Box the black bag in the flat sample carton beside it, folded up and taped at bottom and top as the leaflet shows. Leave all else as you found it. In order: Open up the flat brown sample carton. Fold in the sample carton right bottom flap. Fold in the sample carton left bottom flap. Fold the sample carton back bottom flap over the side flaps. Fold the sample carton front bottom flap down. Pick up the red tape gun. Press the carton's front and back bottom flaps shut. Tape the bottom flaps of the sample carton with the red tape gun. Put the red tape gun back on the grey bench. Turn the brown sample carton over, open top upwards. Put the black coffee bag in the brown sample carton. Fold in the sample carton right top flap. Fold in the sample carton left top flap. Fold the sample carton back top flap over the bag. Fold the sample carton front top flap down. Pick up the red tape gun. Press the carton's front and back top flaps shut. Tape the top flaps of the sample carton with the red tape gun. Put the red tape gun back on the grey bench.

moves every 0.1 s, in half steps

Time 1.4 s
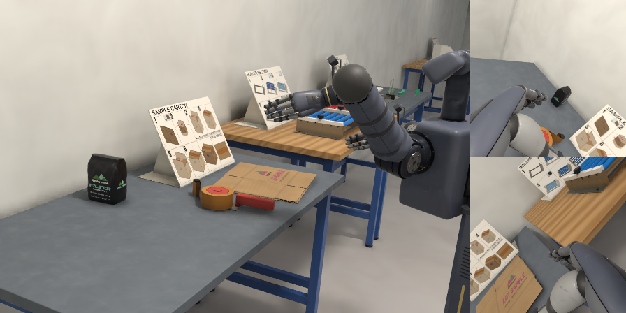C516 R628629791411531467472519594096t515488623i521606624m504606625r487607622l472604602e705672739 L541578677440545566574500567096t515512623i521394624m504394625r487393622l472396602e574545587

hold
R500496500 L500496500
R500488500e500488500 L500488500e500488500
R500476500e502474498 L500476500e500474500
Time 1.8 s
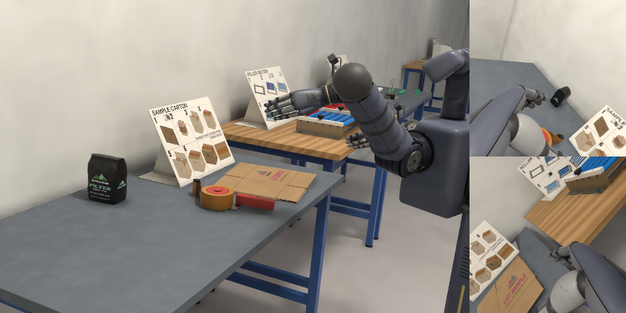C516 R628626791411531467472519594096t515488623i521606624m504606625r487607622l472604602e705671739 L541576677440545566574500567096t515512623i521394624m504394625r487393622l472396602e574544587

R500464500e502464498 L500464500e500462500
R500456500e498458502 L502456500e502458500
R500448500e498454509 L502446500e503458497
R500452500e499456504 L500452500e502460498
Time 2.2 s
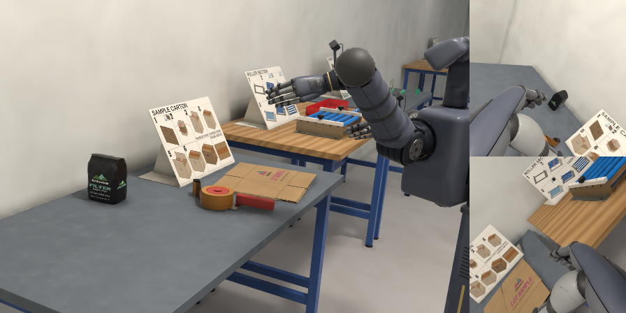C516 R628616791411531467472519594096t515488623i521606624m504606625r487607622l472604602e705662740 L541565677440545566574500567096t515512623i521394624m504394625r487393622l472396602e574535586

R502458500e500460500 L500460500e500460500
R500460500e500462498 L500462500e500460500
R500460500e500460500 L500460500e500460500
R500460500e500460500 L500458500e500460500
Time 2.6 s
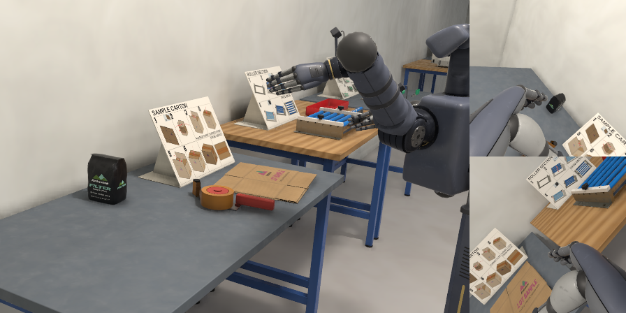C516 R628607791411531467472519594096t515488623i521606624m504606625r487607622l472604602e705653740 L541557677440545566574500567096t515512623i521394624m504394625r487393622l472396602e574526586

R500462500e502462498 L500462500e500460500
R500462500e500462498 L500462500e500460500
R500462500e500462498 L500462500e500462500
R500462500e500462500 L500462500e500462500
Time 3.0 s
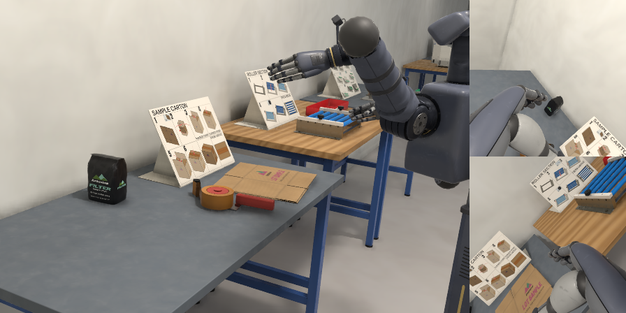C516 R628598791411531467472519594096t515488623i521606624m504606625r487607622l472604602e705644740 L541548677440545566574500567096t515512623i521394624m504394625r487393622l472396602e574517586

R500460500e500462500 L500462500e500462500
R500462500e500462500 L500462500e500462500
R500462500e502462498 L500462498e500462500
R500464500e502462498 L500462498e498460500
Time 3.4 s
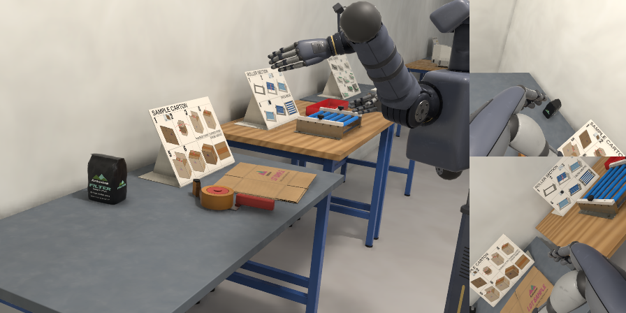C516 R628590791411531467472519594096t515488623i521606624m504606625r487607622l472604602e705635740 L541539677440545566574500567096t515512623i521394624m504394625r487393622l472396602e574509586

R500468500e503464493 L502468500e497460503
R500478500e502472491 L502480500e497468503
L500490500
hold
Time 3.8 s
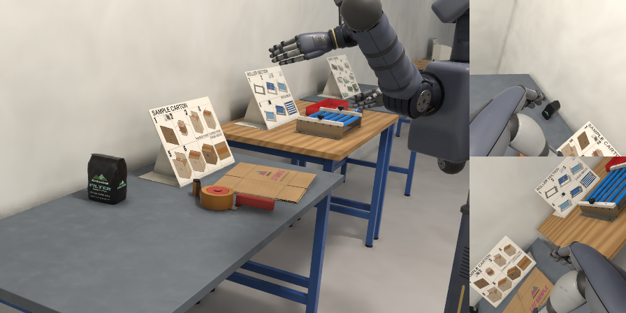C516 R628586791411531467472519594096t515488623i521606624m504606625r487607622l472604602e705629739 L541536677440545566574500567096t515512623i521394624m504394625r487393622l472396602e574502587

hold
hold
hold
hold
L500500500 B504500495
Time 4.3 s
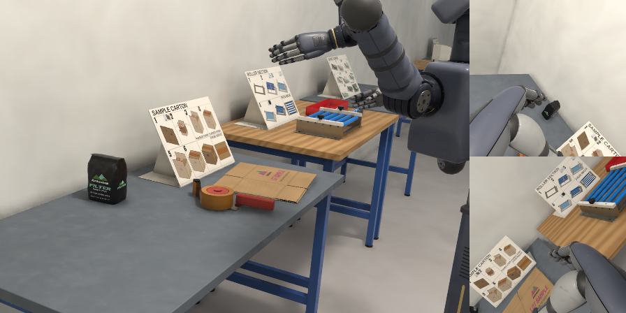C516 R628586791411531467472519594096t515488623i521606624m504606625r487607622l472604602e705629739 L541536677440545566574500567096t515512623i521394624m504394625r487393622l472396602e574503587

B511500485
B518500473
R499504506 L496502511 B526499461
B533498451
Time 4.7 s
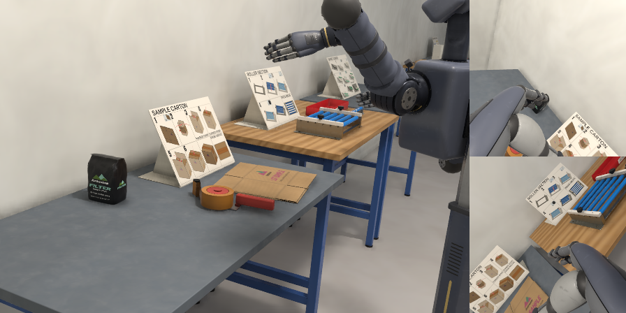C516 R637586802408531476481518596096t515488623i521606624m504606625r487607622l472604602e707629742 L539536697447545572580500559096t515512623i521394624m504394625r487393622l472396602e565503601

B539498444
B544498438
R502500502 B549497431
L501500504 B551496426
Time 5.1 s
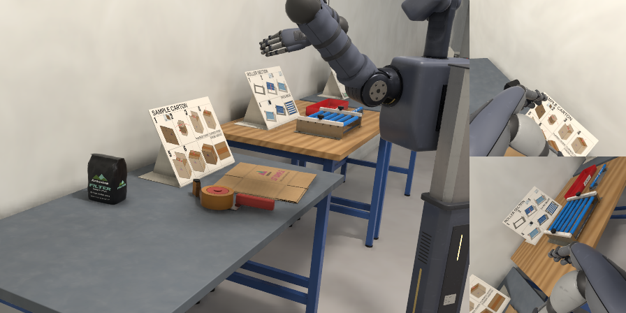C516 R657586823405531495501518598096t515488623i521606624m504606625r487607622l472604602e714629750 L539536741463545581591500542096t515512623i521394624m504394625r487393622l472396602e546502639

B553496424
B553496426
B552496427
B549497430
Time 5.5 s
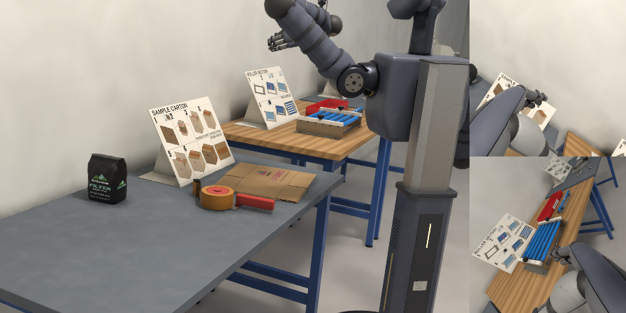C516 R685586843407531517524519595096t515488623i521606624m504606625r487607622l472604602e723629758 L551536790482546587598500520096t515512623i521394624m504394625r487393622l472396602e534502690

B546497435
B542497440
B536498448
L501498496 B529498460
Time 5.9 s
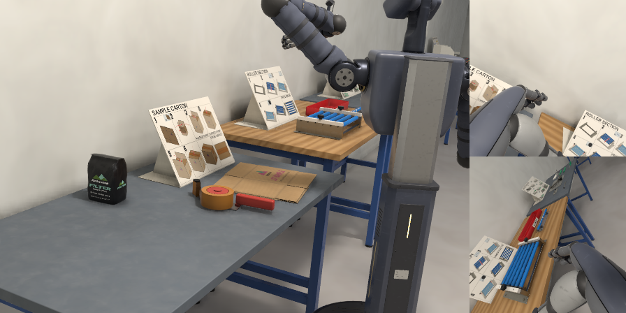C516 R708587853411531533540519590096t515488623i521606624m504606625r487607622l472604602e732629763 L568536825498546589600500502096t515512623i521394624m504394625r487393622l472396602e534502731

R499496496 B522499469
R497496495 B515499480
L496498493 B507499491
R495498497 B501499501
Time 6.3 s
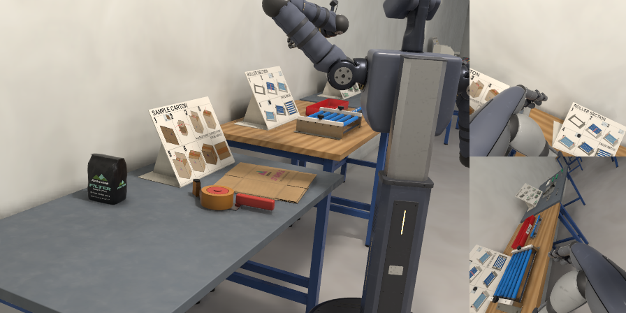C516 R715586856413531537544519588096t515488623i521606624m504606625r487607622l472604602e735629765 L573536834502546589600500498096t515512623i521394624m504394625r487393622l472396602e535502745

B499499511
B500499520
B500499529
R499502504 L498502502 B500499539
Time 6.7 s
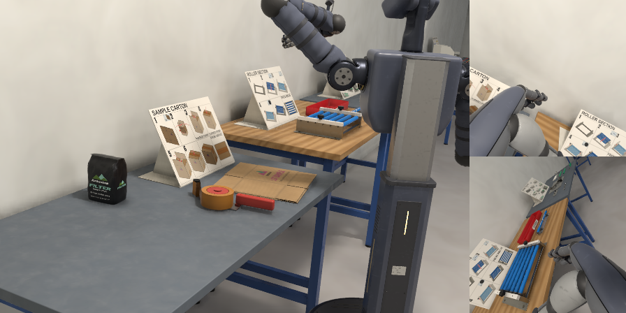C516 R705586859410531531538519591096t515488623i521606624m504606625r487607622l472604602e732629769 L565536827496545589600500505096t515512623i521394624m504394625r487393622l472396602e533502738

L496500499 B501499547
R498498498 B501499555
R498498498 B501499562
L500500498 B501499567
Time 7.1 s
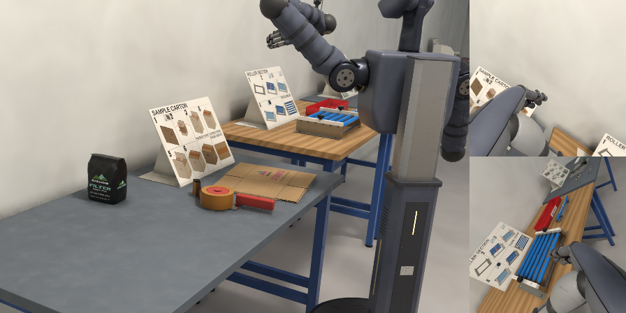C516 R679586867406531515521519596096t515488623i521606624m504606625r487607622l472604602e723629782 L548536810480545587598500522096t515512623i521394624m504394625r487393622l472396602e532503718

R498500500 B501499571
B501499575
B502499578
B502499579
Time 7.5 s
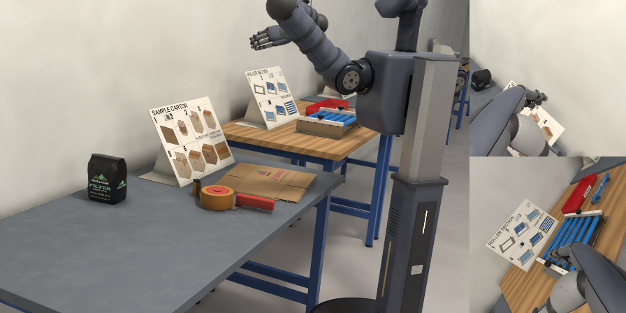C516 R644586869405531493499519598096t515488623i521606624m504606625r487607622l472604602e707629797 L530536783461545580590500544096t515512623i521394624m504394625r487393622l472396602e536503691

B502499580
B502499579
B502499577
B501499573
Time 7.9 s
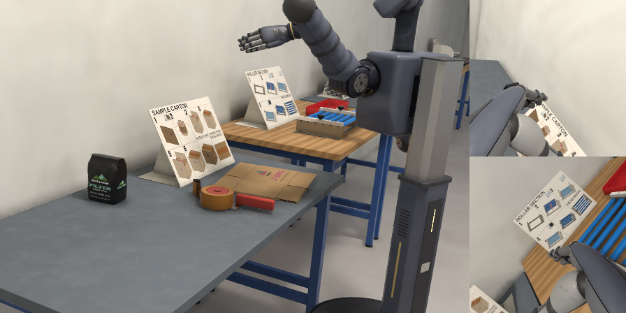C516 R609586864410531470475519595096t515488623i521606624m504606625r487607622l472604602e687629808 L518536753443545568577500564096t515512623i521394624m504394625r487393622l472396602e546503664

B501499568
B502499562
B502499557
B502499550
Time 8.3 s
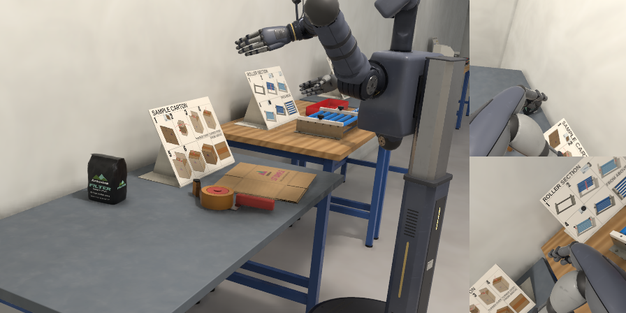C516 R583586853417531454458519589096t515488623i521606624m504606625r487607622l472604602e669629814 L515536727431545556563500578096t515512623i521394624m504394625r487393622l472396602e560503645

R502500502 B501499541
B501499533
L502498502 B501499524
R502500502 B501499514
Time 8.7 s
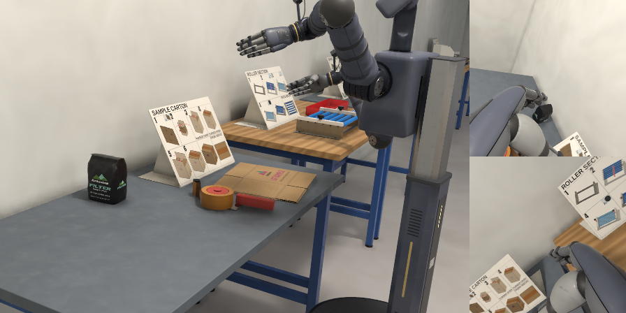C516 R571586846422531446450519584096t515488623i521606624m504606625r487607622l472604602e659629815 L515536715426545550556500583096t515512623i521394624m504394625r487393622l472396602e568503636

R503500503 L499500504 B500499506
B494499510
B484498523
R502496491 B472498535
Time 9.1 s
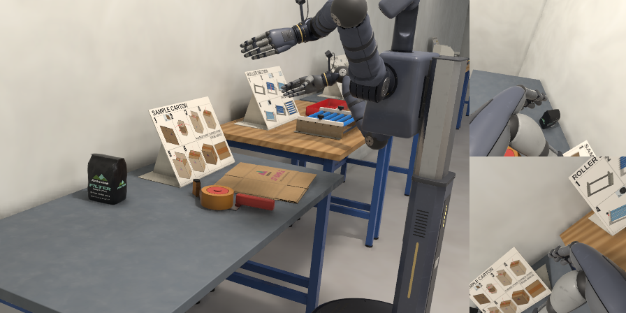C516 R566587839426531440443519580096t515488623i521606624m504606625r487607622l472604602e656629814 L519536703423546543549500587096t515512623i521394624m504394625r487393622l472396602e577503629

B463498541
L510496492 B457498550
R504498501 L508498498 B454497558
R498502502 B453498559
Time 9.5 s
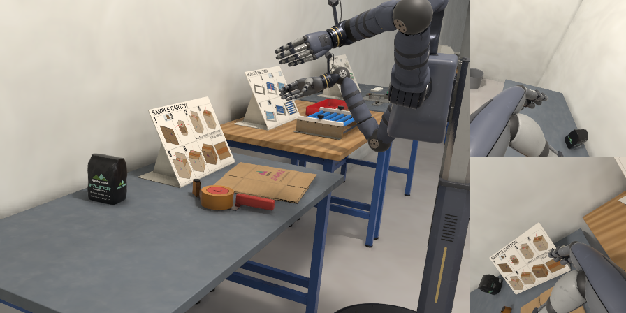C516 R564586810438531428430519568096t515488623i521606624m504606625r487607622l472604602e656629804 L543536668416545529532500595096t515512623i521394624m504394625r487393622l472396602e610503608

B455498555
R500500502 B461499550
B469499540
L495500505 B479500526
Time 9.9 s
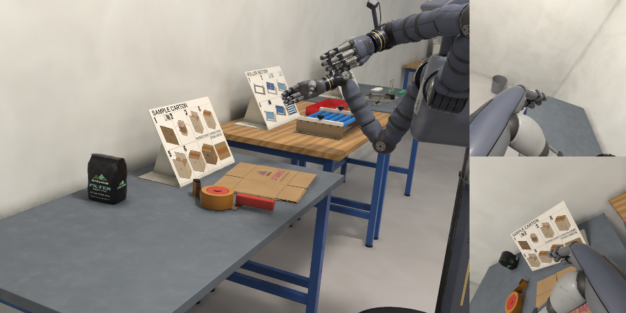C516 R566585787450531419420518557096t515488623i521606624m504606625r487607622l472604602e657629795 L568536643412545516517500598096t515512623i521394624m504394625r487393622l472396602e646503593

B490500510
R495506507 L490502508
hold
hold
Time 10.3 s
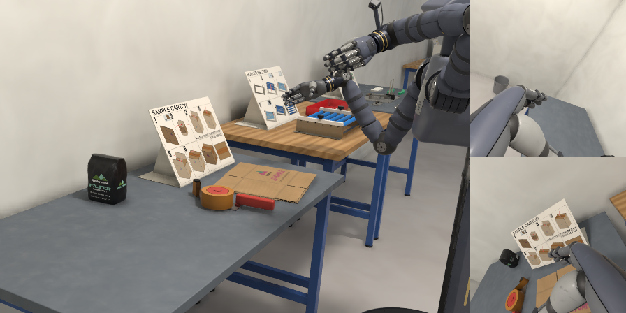C516 R566587787450531419420519557096t515488623i521606624m504606625r487607622l472604602e659629794 L568536644412546515517500599096t515512623i521394624m504394625r487393622l472396602e650503593

hold
R503496497
hold
hold
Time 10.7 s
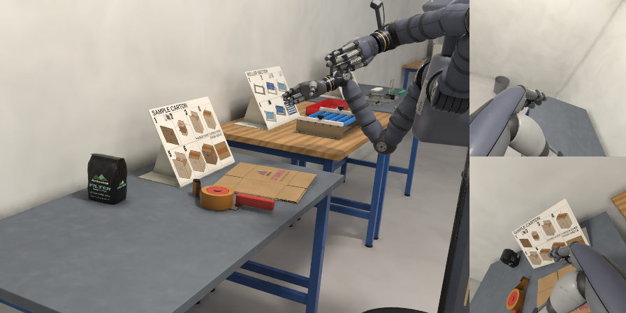C516 R566586786450531419420519556096t515488623i521606624m504606625r487607622l472604602e659629794 L569536643412545515517500599096t515512623i521394624m504394625r487393622l472396602e650503593

hold
hold
hold
L500502500
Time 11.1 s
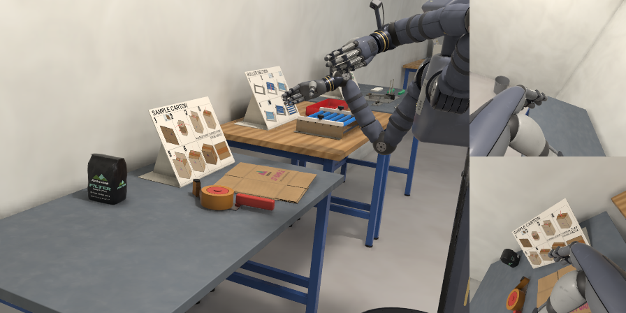C516 R566586786450531419420519556096t515488623i521606624m504606625r487607622l472604602e659629794 L568536643412545515517500599096t515512623i521394624m504394625r487393622l472396602e650503593

L498510500505502497500
L495520503511504494500
L491534504518504490500e493516487
L489548506526506486500e492522483
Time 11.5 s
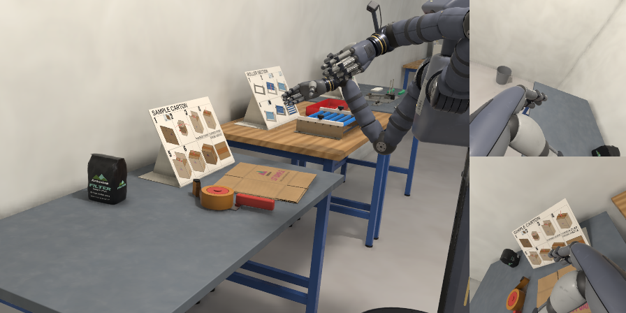C516 R566586786450531419420519556096t515488623i521606624m504606625r487607622l472604602e659629794 L567542644416549522519488597096t515512623i521394624m504394625r487393622l472396602e649505591

L490558510533508485500e491536477
L489568517541508481500e488544472
L491578524546508478500e483552471
L495582534554508474500e483562467
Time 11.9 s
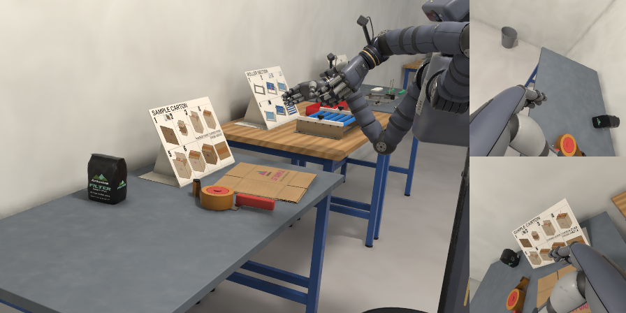C516 R566586786450531419420519556096t515488623i521606624m504606625r487607622l472604602e659629794 L565558650425550544520455587096t515512623i521394624m504394625r487393622l472396602e646514585

L501584543563508472500e485572467
L506584554569506471500e484580465
L510578563577504469500e485590468
L513570571583502466500e488598472
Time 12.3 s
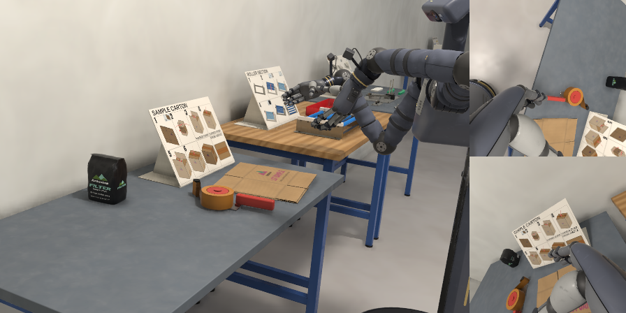C516 R566586786450531419420519556096t515488623i521606624m504606625r487607622l472604602e659629794 L567575664437533570507412547096t515512623i521394624m504394625r487393622l472396602e642532578

L515558577588498464500e489606478
L515544579592494462500e489612486
L515532577595490459500e494616491
L509522572597486456500e500624498
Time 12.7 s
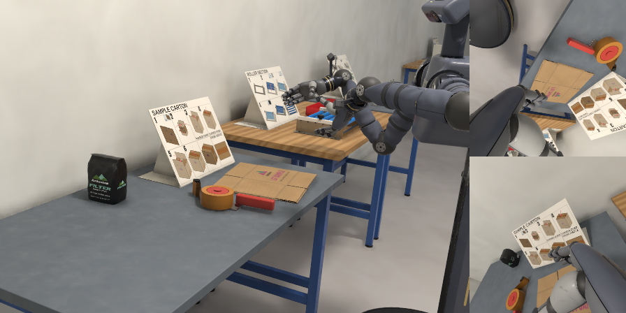C516 R566586786450531419420519556096t515488623i521606624m504606625r487607622l472604602e658630794 L570583681437498578477405478096t515512623i521394624m504394625r487393622l472396602e640555575

L503512563599480454500e502626510
L497508554600476452500e506622519
L492514541597474448500e512624528
L486518530594470445500
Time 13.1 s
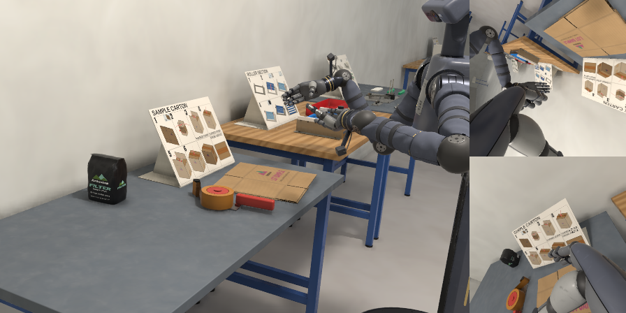C516 R566586786450531419420519556096t515488623i521606624m504606625r487607622l472604602e658630794 L568585690418476551460461417096t515512623i521394624m504394625r487393622l472396602e641583579

L485530524590468442500
L486542519585468441500e525616560
L489556517581466437500e535616568
L498570519574466437500e534598570
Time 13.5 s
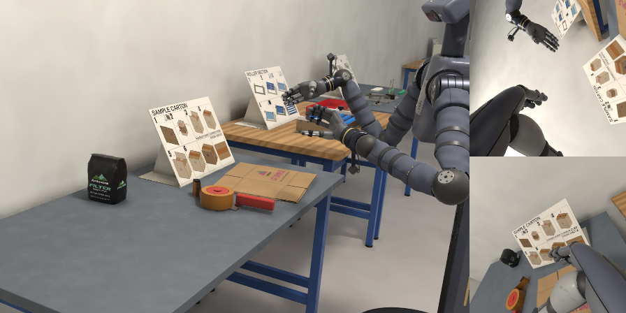C516 R566586786450531419420519556096t515488623i521606624m504606625r487607622l472604602e659629794 L565596693401499517484535408096t515512623i521394624m504394625r487393622l472396602e646607591

L507580525566468437500e532584573
L519584531560470436500e533574575
L531586538554472437500e533564575
L542584544547476441500e531556575
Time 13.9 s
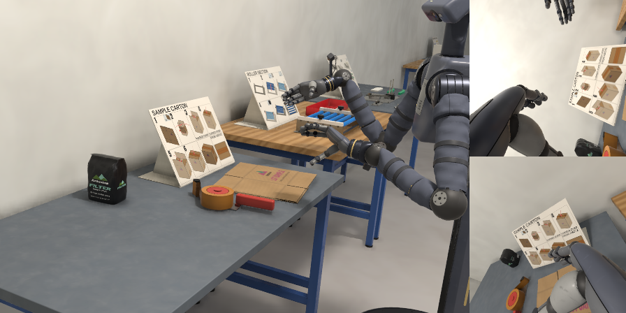C516 R566586786450531419420519556096t515488623i521606624m504606625r487607622l472604602e659629794 L570617700409542504529569434096t515512623i521394624m504394625r487393622l472396602e654624608

L552578550541478442500e530548573
L559570553535480445500e528538572
L561560554528484449500e527530568
L560550552523488454500e524526562
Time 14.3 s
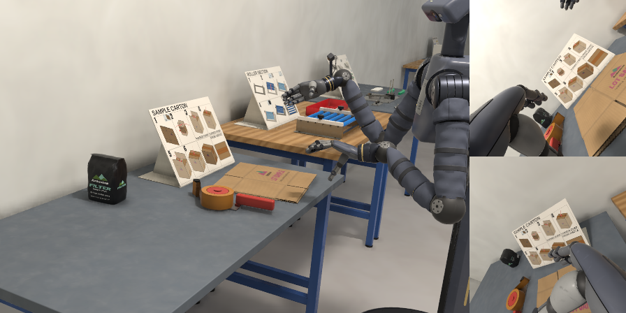C516 R566586786450531419420519556096t515488623i521606624m504606625r487607622l472604602e659629794 L584633712433574507565563457096t515512623i521394624m504394625r487393622l472396602e660633623

L560538550520490459500e521520557
L557530545515492464500e517514550
L549522536512494471500e515510542
L539516530509496477500e511508532
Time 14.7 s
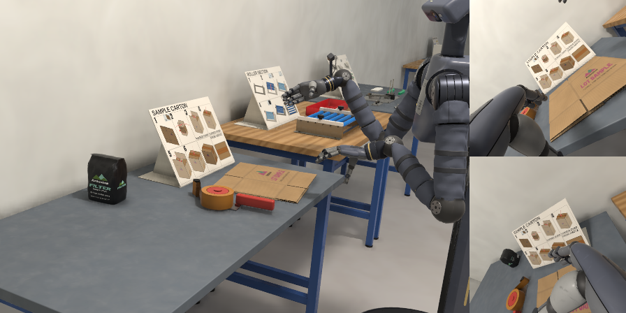C516 R566586786450531419420519556096t515488623i521606624m504606625r487607622l472604602e659629794 L597640722453587513581549468096t515512623i521394624m504394625r487393622l472396602e665637634

L529510522507496484500e507506525
L519504514504498489500e505504515
L510502506
hold
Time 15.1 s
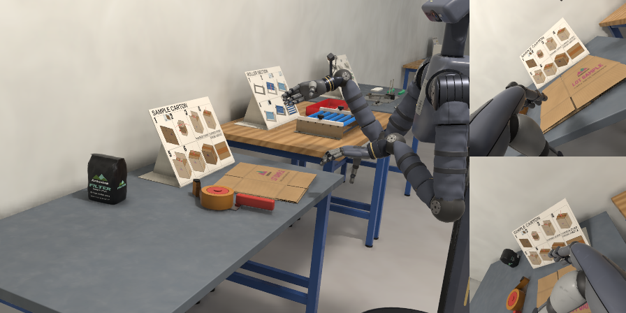C516 R566586786450531419420519556096t515488623i521606624m504606625r487607622l472604602e659629794 L601641724459590515585544470096t515512623i521394624m504394625r487393622l472396602e666637638

hold
hold
Lt521488500i501490496m500485496r498483493l497493495
Lt522480502i502493497m500482495r497483493l496495497
Lt519464502i503493497m500482494r497483492l495495497
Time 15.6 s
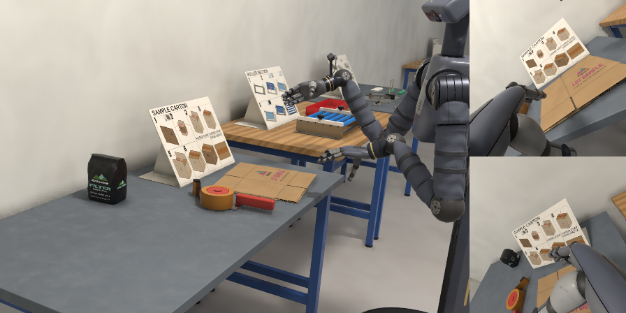C516 R566586786450531419420519556096t515488623i521606624m504606625r487607622l472604602e659629794 L600641724458590515585544470096t534499625i522389622m504379622r485378616l469392600e666637638

Lt509459498i502493497m500483492r497484490l496495497
Lt505456491m500486493r498485489l497495496
Lt504458485i501493496m500489494r498485488l498495496
Lt503467484i501493496m500493497r499489489l498495496
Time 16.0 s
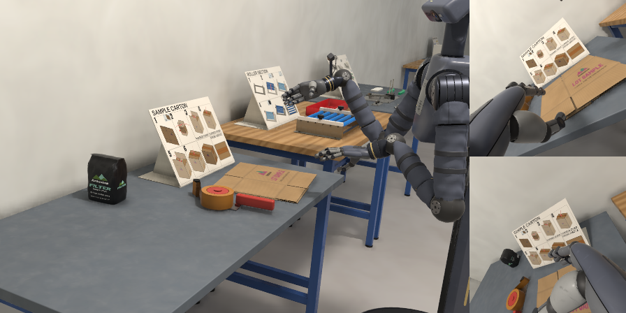C516 R566586786450531419420519556096t515488623i521606624m504606625r487607622l472604602e659629794 L600641724458590515585544470060t541447616i524381618m504363614r483360603l466387596e666637638

Lt501477486i501492495m500494497l498495496
Lt500486488i501492494m500495497l498496496
Lt503493491i501494495m500495497l498496495
Lt514495489i501493495m500495497l498495495
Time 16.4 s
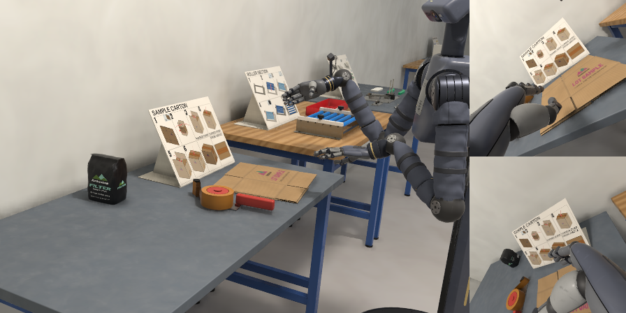C516 R566586786450531419420519556096t515488623i521606624m504606625r487607622l472604602e659629794 L600641724458590515585544470048t544428601i525375614m504356610r482355597l464383592e666637638

Lt517496490l499495495
Lt516496489i500494495l499495495
Lt514495487i500494495l499496495
Lt511494486i500494495l498497495
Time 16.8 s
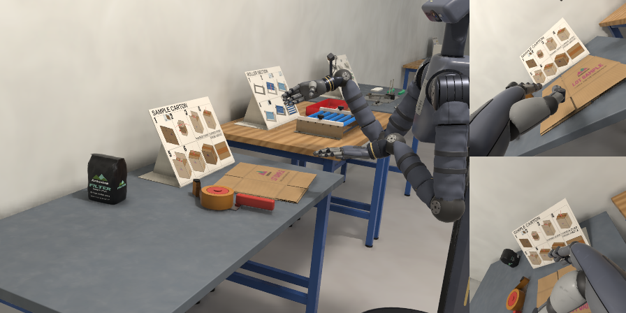C516 R566586786450531419420519556096t515488623i521606624m504606625r487607622l472604602e659629794 L600641724458590515585544470047t565423587i525368609m504353609r482355597l462377586e666637638

Lt508495488l499499498
Lt504496491i501494495
Lt502497494i501494494
Lt501498495i501495494
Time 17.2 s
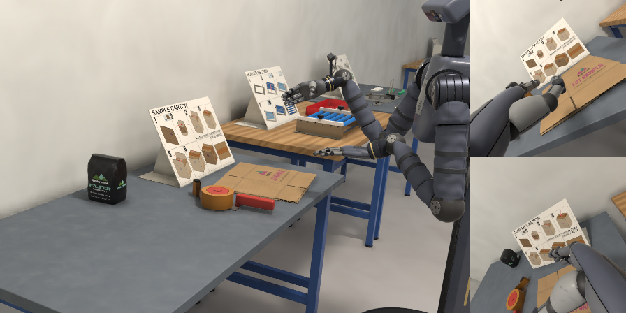C516 R566586786450531419420519556096t515488623i521606624m504606625r487607622l472604602e659629794 L600641724458590515585544470045t571417575i526361603m504353609r482355597l462377585e666637638

Lt500498496i501495494
Lt502499497i501495494
hold
Lt502499499i500495494
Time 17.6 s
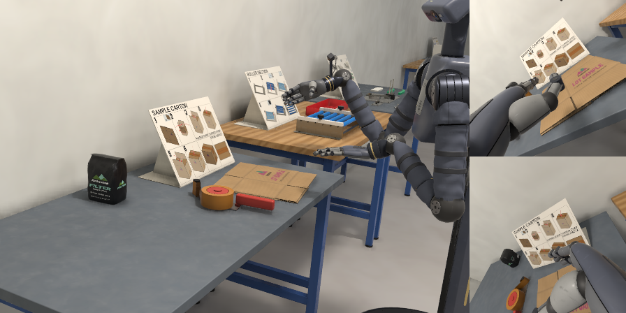C516 R566586786450531419420519556096t515488623i521606624m504606625r487607622l472604602e659629794 L600641724458590515585544470046t573416572i527357598m504353609r482355597l462377585e666637638

Lt501499499i500497496
hold
R500502498502500500500t500504501i500496501m500496500r500496500l500497502
R492516491514494499500t500512501i500488501m500488500r500488500l500491505 L505508505i500498497
R486530485528488496500t500511501i500488501m500488500r500488500 L511518512t499501501
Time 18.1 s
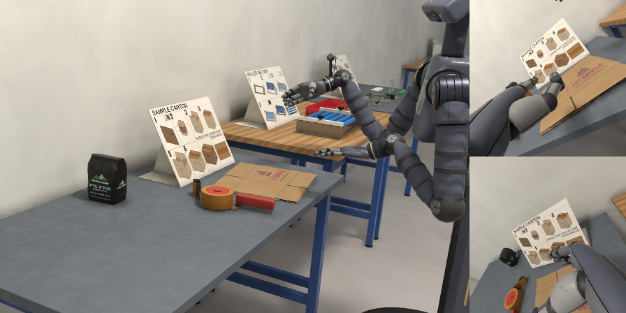C516 R566588786452535420419516556094t515492624i521601625m504602625r488602622l472601604e659629794 L601642725458590514585544470045t573415571i527357597m504353609r482355597l462377585e667637638

R484534483534486495500t500513500i500488500m500488500r500488500l501491504 L513520514
R484536481534486495500t500511500i500489500m500488500r500488500l501490503 L513520514i500497496
R483536479534488495500t500512500i500489500m500488500r500488500l501491502 L513520514t499501501
R483536479534488497500t500514500i500489500m500488500r500488500l500488501 L513522512
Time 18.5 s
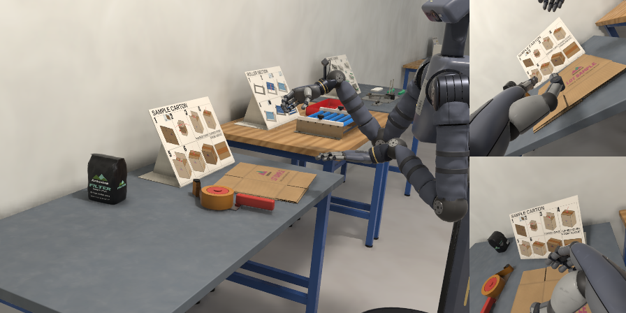C516 R562597782462557427414506550063t515508624i521585626m504586625r488586622l473588609e658627799 L604646728458590514585544470046t572416572i526356597m504353609r482355597l462377585e669637639

R483538479534486497500t500512500i500489500m500488500r500489500l500489500 L513522512t501500499
R484536481534486495500t500510499i500495499m500498499r500495500l500494500 L513520514
R484536481534486495500t500499500i500497500m500498500r500498500l500498500 L513520514t501499499
R483538479534488497500t500503500i500496500m500498500r500498500l500498500 L513522512t500499499
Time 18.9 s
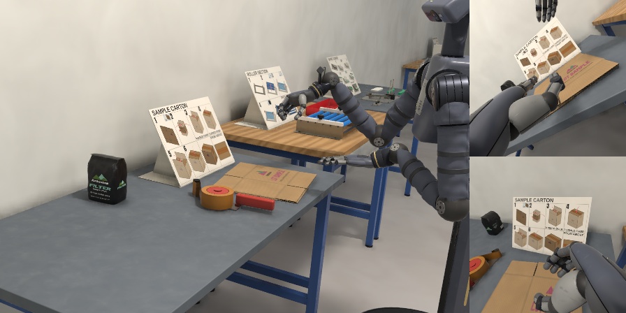C516 R559606778472576441409498541043t515519624i521576625m504578625r488577622l473579609e655624802 L606651731458590514585544470047t573416571i526356596m504353609r482355597l462377585e671637641

R483536477534488497500t501517496i500488498m500492499 L513520512
R483536477534486495500t500502500i500499500m500499500 L513520512
R483538479532486495500m500499500 L509520512t500500501
R483540479532486495500 L504520511e495502505
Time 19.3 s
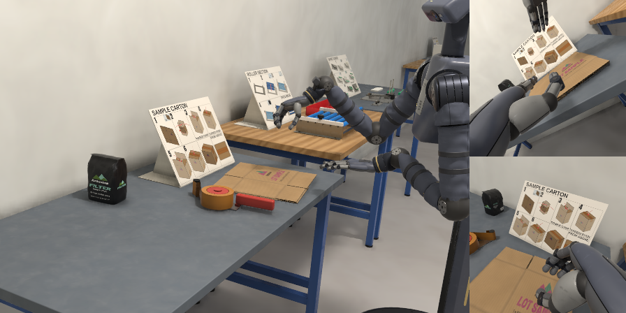C516 R555615774480589460405492529034t515524624i521572625m504575625r488575622l473577609e651621803 L609656733458590515585544470046t573415571i527355596m504353609r482355597l462377585e673637642

R483538477534488497500 L503520512t500501501
R485538477534488497500t500498500 L500520510t499501501
R485538477534486495500 L500520510
R485540477532486495500 L503520512t499500500
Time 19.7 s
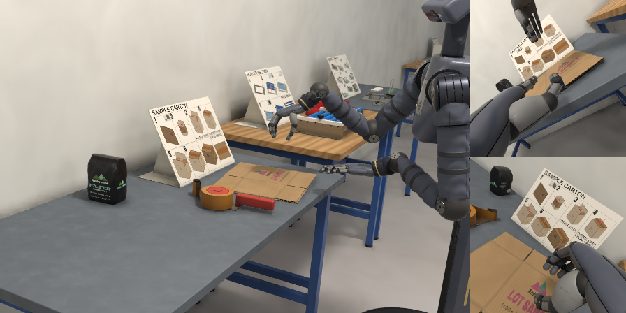C516 R552624770487598483402490517040t515519624i521574625m504574625r488575622l473577609e646619802 L609660736458590514585544470047t572416572i527355596m504353609r482355597l462377585e672638644

R483542479530488498500 L501520512t501499499
R483548479528490498500 L498520511
R479562480516494499500 L496520509
R476576485 L496520509
